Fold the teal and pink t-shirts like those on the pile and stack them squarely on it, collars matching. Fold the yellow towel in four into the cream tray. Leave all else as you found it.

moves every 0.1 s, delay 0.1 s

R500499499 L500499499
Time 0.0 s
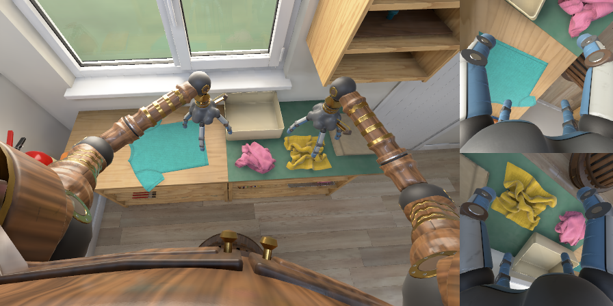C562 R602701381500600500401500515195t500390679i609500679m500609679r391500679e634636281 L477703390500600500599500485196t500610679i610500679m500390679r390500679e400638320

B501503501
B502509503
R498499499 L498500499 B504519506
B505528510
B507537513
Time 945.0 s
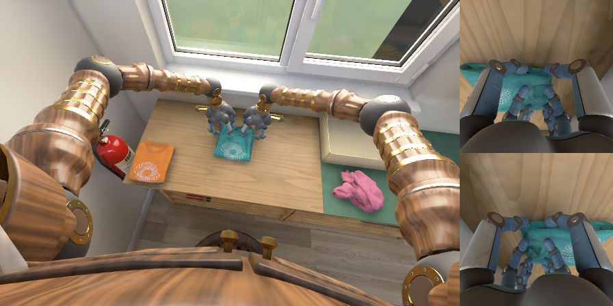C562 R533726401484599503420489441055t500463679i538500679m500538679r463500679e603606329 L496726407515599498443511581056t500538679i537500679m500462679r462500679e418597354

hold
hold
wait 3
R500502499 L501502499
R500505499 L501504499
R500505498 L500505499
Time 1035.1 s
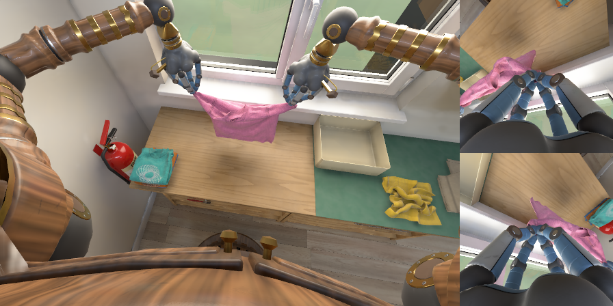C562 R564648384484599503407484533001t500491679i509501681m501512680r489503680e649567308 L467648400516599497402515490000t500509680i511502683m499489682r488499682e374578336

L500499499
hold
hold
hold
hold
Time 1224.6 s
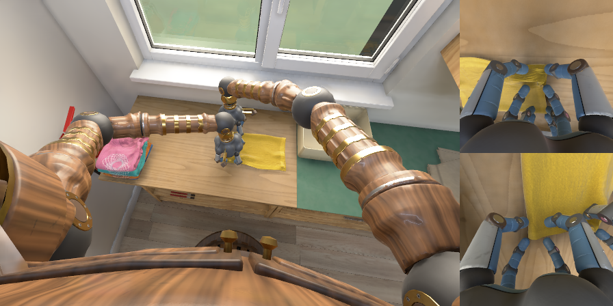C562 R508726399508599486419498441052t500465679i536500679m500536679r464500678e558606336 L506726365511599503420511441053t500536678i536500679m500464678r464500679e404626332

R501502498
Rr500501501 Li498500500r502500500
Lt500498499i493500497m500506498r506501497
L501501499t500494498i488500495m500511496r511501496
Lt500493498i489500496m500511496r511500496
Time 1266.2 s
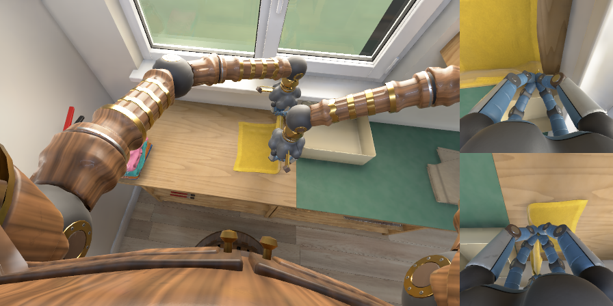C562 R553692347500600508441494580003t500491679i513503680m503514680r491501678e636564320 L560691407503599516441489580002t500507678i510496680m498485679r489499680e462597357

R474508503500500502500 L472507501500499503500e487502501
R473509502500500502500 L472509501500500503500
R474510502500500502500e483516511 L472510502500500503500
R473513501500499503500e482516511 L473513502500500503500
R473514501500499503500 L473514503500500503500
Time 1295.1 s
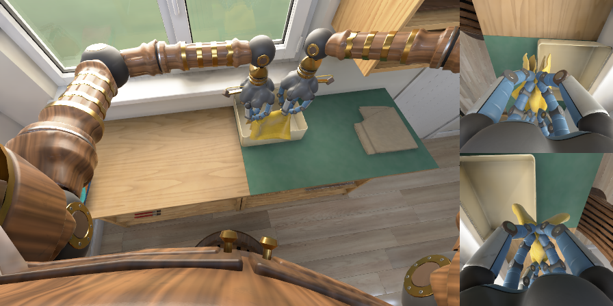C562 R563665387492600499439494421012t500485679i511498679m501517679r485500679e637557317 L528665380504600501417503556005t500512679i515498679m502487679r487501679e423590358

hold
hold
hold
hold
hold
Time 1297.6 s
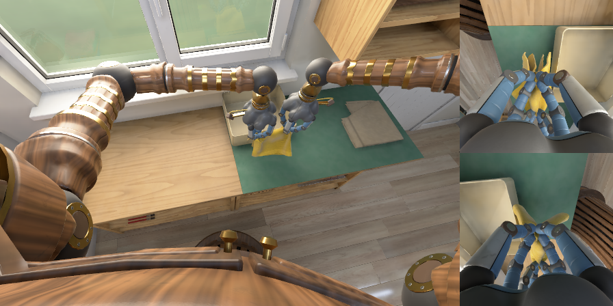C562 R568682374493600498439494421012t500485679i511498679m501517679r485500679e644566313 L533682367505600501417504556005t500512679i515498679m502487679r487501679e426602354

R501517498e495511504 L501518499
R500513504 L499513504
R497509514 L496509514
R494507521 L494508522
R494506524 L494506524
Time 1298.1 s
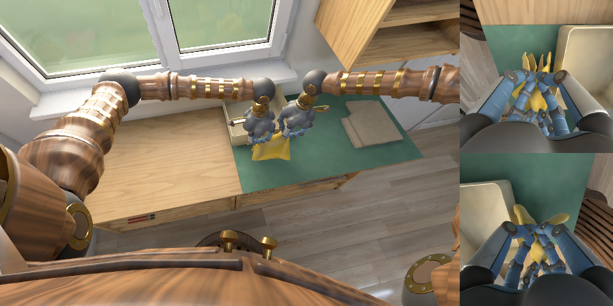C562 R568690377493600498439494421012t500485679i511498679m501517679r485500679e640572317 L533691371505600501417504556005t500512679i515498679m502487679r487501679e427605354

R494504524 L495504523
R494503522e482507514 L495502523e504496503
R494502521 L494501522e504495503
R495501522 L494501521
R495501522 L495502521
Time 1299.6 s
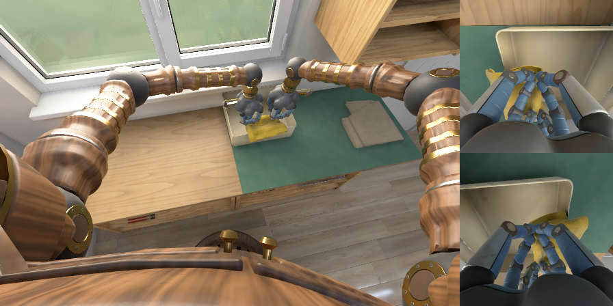C562 R561703411492600504439498421012t500485679i511498679m501517679r485500679e618585329 L527703404504600506417500556005t500512679i515498679m502487679r487501679e433605354

R499503502
L499500499
hold
hold
hold
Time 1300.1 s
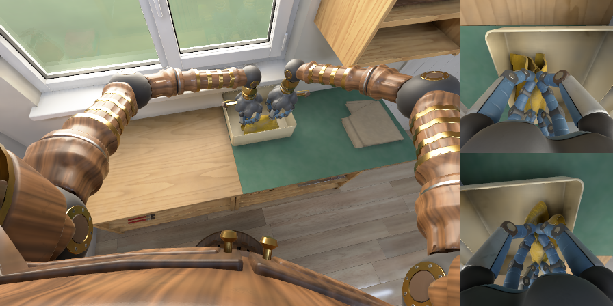C562 R561705413493600505438500421012t500485679i511498679m501517679r485499679e616587329 L526705406504600508417499556005t500512679i515498679m502487679r487501679e434606354

hold
L500499499
R500498499 L501499499
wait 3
R499499502501500501500 L499499503501500500500
R498499506502500501500 L498499507502500500500
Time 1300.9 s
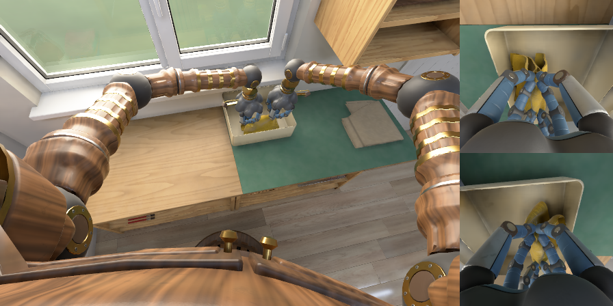C562 R561705413492600506438500421012t500485679i511498679m501517679r485499679e616588329 L527706407504600508417499556005t500512679i515498679m502487679r487501679e435606354

R497500510502500500500 L497500510502500500500
R496501513503500500500 L497501512502500501500
R497502514503500500500 L496502514503500501500
R497502515504500501500e484507507 L496502515504500500500
R496503515504500501500 L496503515504500500500
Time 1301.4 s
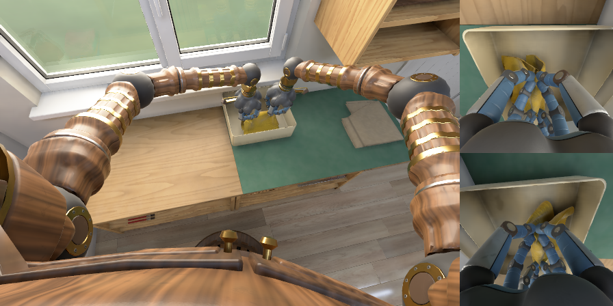C562 R559707421491599510438503421012t500485679i511498679m501517679r485499679e611590331 L525707414503599513417496555005t500512679i514498679m502487679r487501679e436606354

R496503515504500500500 L497503514504500501500
R497505513506500501500 L497505514506500501500
R497505513507500501500 L497506513507500501500
R498507513508500501500 L496508513507500501500e508501500
R496509512508500502500 L496509512508500502500
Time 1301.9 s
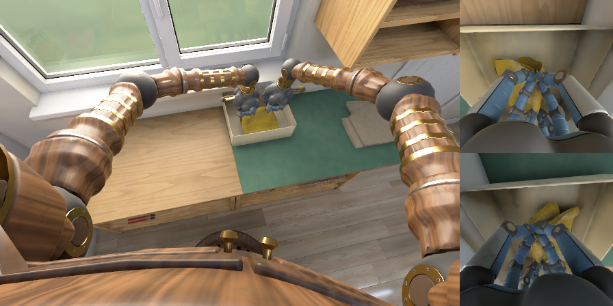C562 R558710430489597520438510422012t500485679i511497679m501516679r484499679e607594332 L523711423501597522417489554005t500512679i514498679m502488679r487501679e439606354

R497511511508500502500 L497510512508500502500
R497512511508500501500 L498512511508499501500
R498512511508501501500 L497512511508499501500
R497512510508501501500 L497512510507500501500
R497511510507500501500 L497512510507500501500
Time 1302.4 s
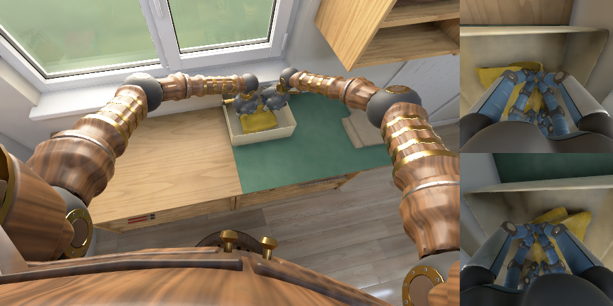C562 R556717438487593533437518424011t500485679i511497679m501516679r484499679e604600331 L522717431498593535417479552005t500512679i514498679m502488679r487501679e442609353

R497512509506500501500e484514500 L498512509506500501500
R498512508506500501500e484514500 L498512508506500501500
R498511506506500501500e486515499 L498511507505500501500
R498509504505500501500 L498509504504500501500
R499505503 L499507503504500500500
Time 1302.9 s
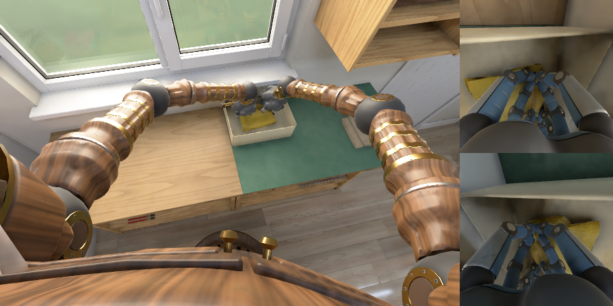C562 R555724443485590542437524426011t500485679i510497679m500516678r484498679e600606330 L521724436496590544417473549005t500512679i514498679m502488678r487501679e446613351

R499503500502500500500i464503472
R499502499
hold
L499503500
Rt500525483i465503472m500464474 Lt500474482i464502474m498535474
R500499499t500515489i477503482m500476483r524502482 L499501499t500484488i476502482m498522483r524499482
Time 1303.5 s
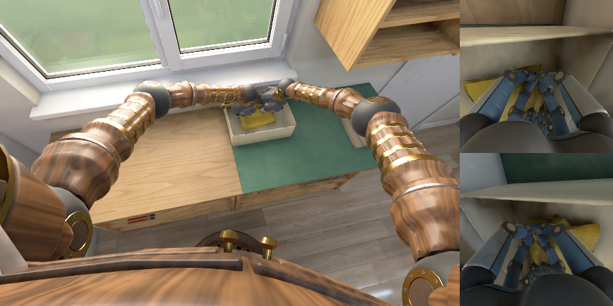C562 R555725444485589543437525426011t500485679i510497679m500516678r484498679e599607330 L521724437497589546417472549005t500512679i514498679m502488678r487501679e447614351

R499497499t500496497i503503495m500499495r501502494 L499500499t500506497i501502495m498498496r499499495
R499497498t500482500i522503500m500517500r484502499 L499499500t500516499i518502500m498479501r481498500
R500496498t500480502i525504502m499519502r481502501 L499497499t500521501i522502502m498476502r479498501
R500495497t500484502i525503503m499519503r481502502 L499495498t500518501i521501503m498476503r479498502
R499494497t500495501i510501502m499515503r491500502 L500494498t500508500i510500501m499482502r491500501
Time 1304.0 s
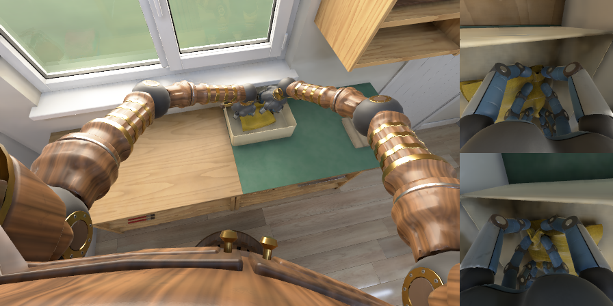C562 R555723444485589543437525427043t500467679i531500678m500530677r469500678e600606330 L521724437497589546417472549040t500532679i531500678m500472677r469500678e446613351

R499494497i501500501m500511502r498500501 L500495498t500501500i502500500m500486502r499500500
R499495497t500501500r502500500 L500496498i498500500r502500500
R499495497 L500496498m500495502
R499494497m500502501 L500494497m500498502
R500493496499500500500m500500501 L500493497499500500500m500500501
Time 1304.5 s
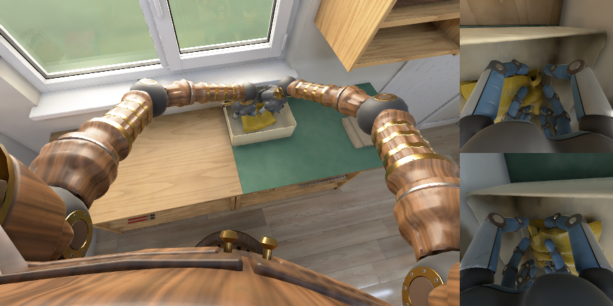C562 R555721443485589543437525426057t500465679i535501679m500541679r465500679e602604330 L521721436497589546417472549058t500535678i535500678m500457679r465500678e444612351

R501491495498500500500m500496500 L500492496498500500500m500502501
R501487492497500500500m500494499 L501488493497500500500m500505500e501492504
R501483489495500499500 L501483489495500499500m500507499
R502478486493500498500m500497499e503483505 L502478486493500499500
R502474483492500498500 L502475483492500498500
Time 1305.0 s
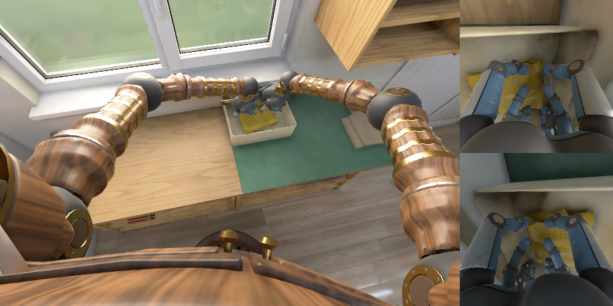C562 R556715440486592538437521425052t500465679i535501679m500536679r465500679e606600330 L521715433497592540417476550053t500535678i535500678m500463679r465500678e442608353

R503473480491500498500m500499500 L503475480491500498500
R503473478491499499500 L504475479490500498500
R503475478490499499500 L504476478490501498500
R505478478490500498500e502486503 L504478478491500499500
R502483481491500498500e498488503 L503483482492500499500
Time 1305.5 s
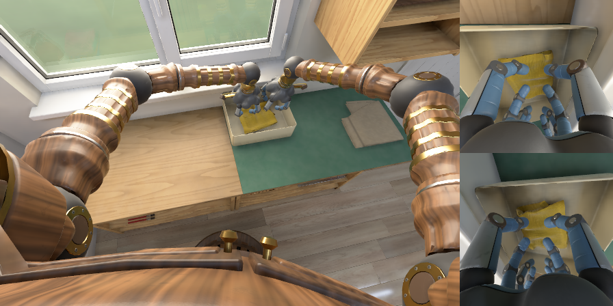C562 R558702428489597522438511422051t500465679i535501679m500535679r465500679e613589331 L523702422501597525417487554051t500535678i535500678m500465679r465500678e435603355

R502486486493500499500 L502487486492500499500
R501490490494499499500 L501491490494500499500
R501493494 L501494493
R500497496498500500500
L499498498499500500500
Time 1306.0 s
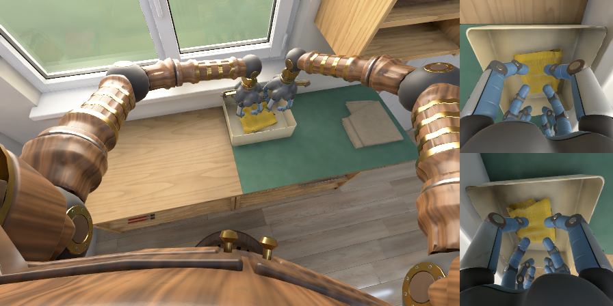C562 R559697422491599513439504421051t500465679i535501679m500535679r465500679e615583331 L525697415502599516417493555051t500535678i535500678m500465679r465500678e434601356

L499499499
R499499499
R499498498 L500499499
R502497494 L501499498499500500500
R505495490 L503500498498499499500
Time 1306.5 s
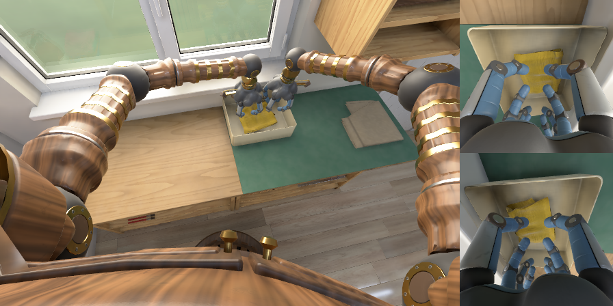C562 R560696421491599512439504421051t500465679i535501679m500535679r465500679e616583331 L525697415502599514417494555051t500535678i535500678m500465679r465500678e435601356

R506493486500499500500 L505502497498498499500
R507492482500499501500 L506504497497498500500
R510491479500499501500e517493492 L507505496496497500500
R511491477500499501500e518492491 L509506496496497499500e518502501
R510492476500499501500e519495488 L509507496496497499500
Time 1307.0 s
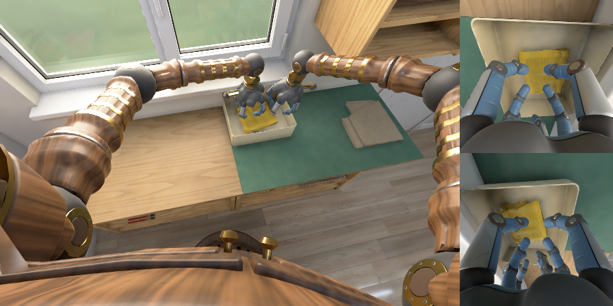C562 R564693413490599513440504420051t500465679i535500679m500535679r465500679e624579327 L528699414503600508414498552051t500535678i535500678m500465679r465500678e438602356

R509493476499499501500e516497490 L508507497495497499500
R509495476499499501500e515496490 L508508496495497499500
R509497476499499501500 L509509495496497499500
R510497475499498501500 L509509495496497499500
R510499473499498501500 L510511494495497499500
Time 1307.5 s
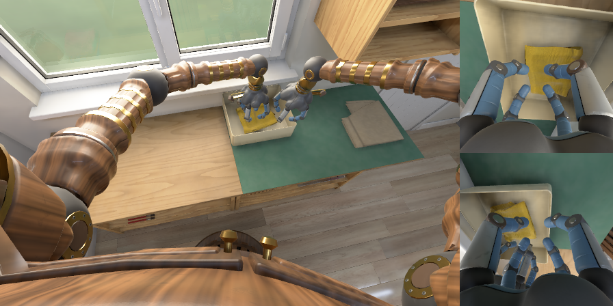C562 R570690399487599512442502419051t500465679i535501679m500535679r465500679e638574317 L534705412504600498411505546051t500535678i535500678m500465679r465500678e448605355

R510499471498499501500 L510512495495497500500
R509499470498499501500e514498487 L511513494495497500500
R509499473498498501500e513498487 L510514494495497499500
R507499478498498501500e510501489 L508516495495497499500
R505500484e506502493 L504518496496497499500
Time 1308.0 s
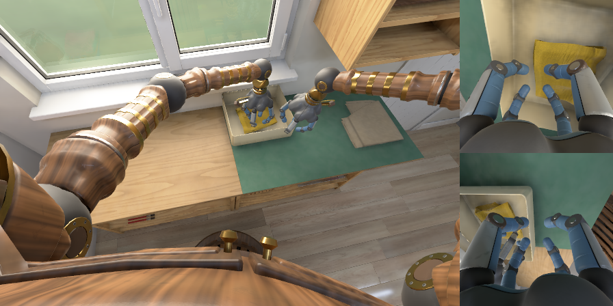C562 R575690385485598509444499417051t500465679i535501679m500535679r465500679e647573309 L540713410506599488409510540051t500535678i535500678m500465679r465500678e462609352

R503501490499499500500e501502499 L502519497498498500500
R501500495 L500519498499499500500
R500500497 L499518498
L499516498
R499500498 L499512498
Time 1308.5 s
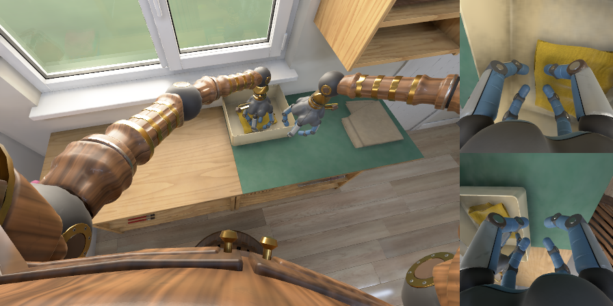C562 R576691382485599508445498417051t500465679i535501679m500535679r465500679e649572307 L541724409506599485408512538051t500535678i535500678m500465679r465500678e471613348

L499505498m500502499
L498501498t500497499i495500499m500507498r505500499
Lt500494498i490500496m500511496r509500497
Lt500492497i488500495m500512495r511500496
Lt500495498i493500497m500506497r506500497
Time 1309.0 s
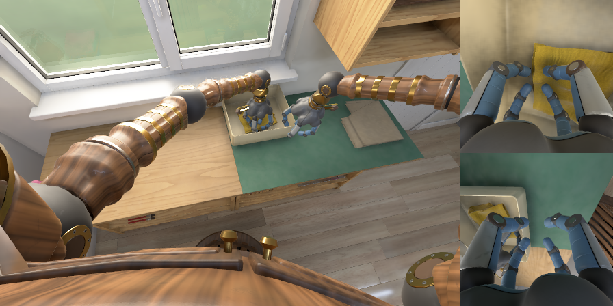C562 R577691382485599508445498417051t500465679i535501679m500535679r465500679e649572307 L541726409506599485408511538035t500529676i526500675m500475675r473500676e473614347

Lt500499500i500500501m500500501r501500500
Lt500502502i504500503m500496503r497500502
Lt500503502i505500503m500495503r496500503
hold
Lr497500502
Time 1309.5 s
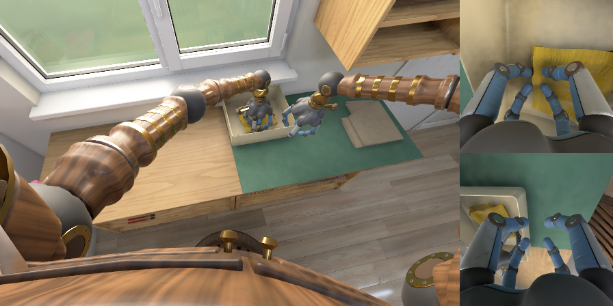C562 R576691382485599508445498417051t500465679i535500679m500535679r465500679e649572307 L541726409506599485408511538037t500529677i528500677m500473677r473500676e473614347

hold
L498500498t500495498i491500496m500509496r508500497
L497501499t500486494i479500489m500522489r520500490
Lt500479489i469500481m500531481r530500481
Lt500483490i476500485m500524485r524501484
L498499498t500488493i482499489m501517489r521500487
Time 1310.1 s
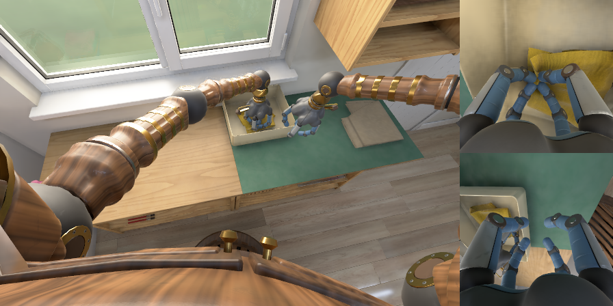C562 R576691382485599508445498417051t500465679i535500679m500535679r465500679e649572307 L541726409506599485408511538010t500517672i514501670m499488670r484500671e473614347

hold
hold
L498499498t500488493i481499489m500518489
L498499499
Lt500487493
Li480499488m501518488r522500486
